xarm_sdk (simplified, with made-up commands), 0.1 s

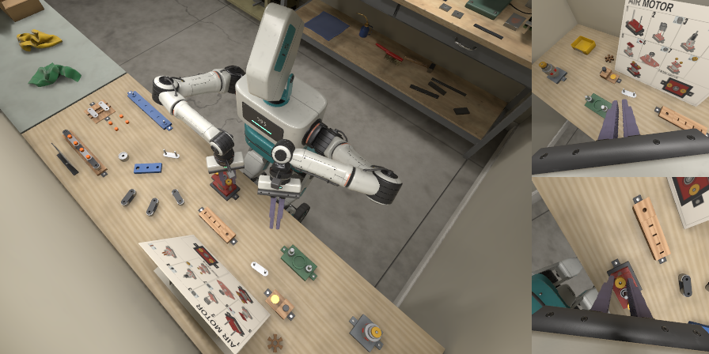R 357 12 107, 0 0 -100, 79 -61 0, 30. L 410 287 223, 47 33 -82, 57 -82 0, 9. Base. Camera 700 456 1151, -38 -29 -88, -65 76 3
right.set_servo_cartesian([357.1, 11.7, 106.6, -180.0, 0.0, 52.3])
right.set_gripper_position(199)
left.set_servo_cartesian([410.5, 287.2, 222.7, -179.8, -35.0, 34.8])
left.set_gripper_position(62)
base.move(0.0, 0.0, 0.0)

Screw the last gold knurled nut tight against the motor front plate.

right.set_servo_cartesian([357.0, 11.6, 106.1, -180.0, 0.0, 77.3])
left.set_servo_cartesian([410.5, 287.0, 222.9, -179.8, -35.0, 34.8])
left.set_gripper_position(64)
